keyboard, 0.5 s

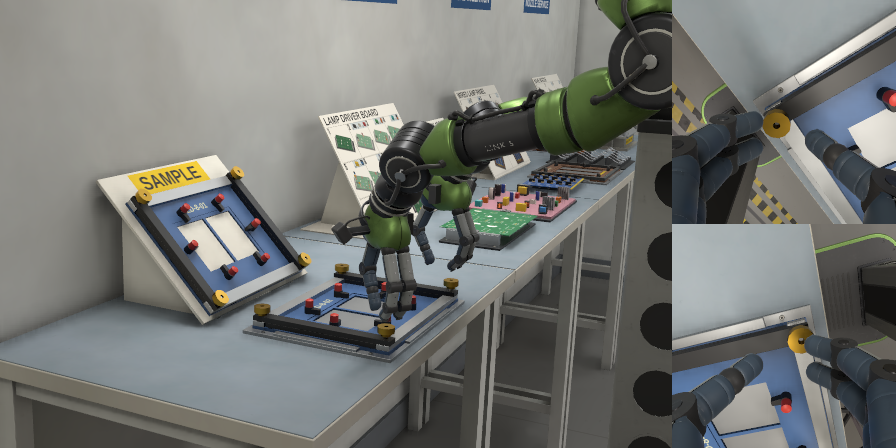R 192 393 1498, 1 100 0, 81 -1 -58, 32, tips 0 -25 145, 12 24 147, -12 24 147. L 79 399 1247, 1 100 -1, -43 2 90, 32, tips 0 25 146, 12 -24 146, -12 -24 147. Base. Camera 468, 1 22 98, 100 -3 0

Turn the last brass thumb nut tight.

R> d9 f5 s4 q23 x1 L> d3 s1 q8
